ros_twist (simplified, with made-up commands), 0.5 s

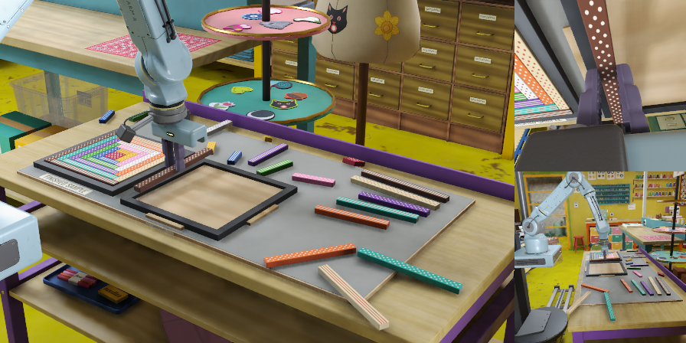R 517 -67 775, 4 1 -100, -1 -100 -1, 15. Base. Camera -442 -1006 1352, 72 55 -41, 61 -80 -1

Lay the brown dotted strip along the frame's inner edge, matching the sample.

twist: {linear: {x: -0.004, y: 0.002, z: -0.001}, angular: {x: -0.03, y: 0.00, z: 0.02}}
gripper: {position: 0.000}
cmd_vel: {linear: {x: 0.000, y: 0.000}, angular: {z: 0.000}}
